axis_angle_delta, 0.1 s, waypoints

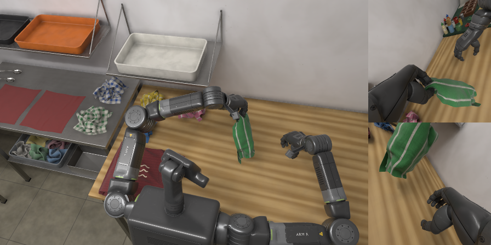R 508 -366 127, 5 3 -100, 80 60 5, 46, tips 15 16 124, 21 78 125, 4 77 126, -13 79 122, -28 80 109. L 531 -141 275, 5 -4 -100, -78 62 -7, 3, tips 15 -41 122, 20 -59 125, 5 -59 125, -13 -54 122, -28 -57 109. Base. Camera -302 -248 1293, 58 25 -78, 27 -96 -10

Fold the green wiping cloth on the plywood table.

right position: -0.1 -0.4 0.0; rotation: 0.06 0.04 1.00 1.2; thumb: 0.0 0.0 0.0; index: 0.0 0.0 0.0; middle: 0.0 0.0 0.0; ring: 0.0 0.0 0.0; little: 0.0 -0.1 -0.1
left position: -1.0 1.3 4.5; rotation: -0.20 -0.26 0.94 2.9; gripper: 0.0; thumb: 0.2 -1.5 -0.6; index: 0.0 1.0 -0.3; middle: 0.0 0.5 -0.2; ring: 0.0 0.1 0.0
base: 0.0 0.0 0.0
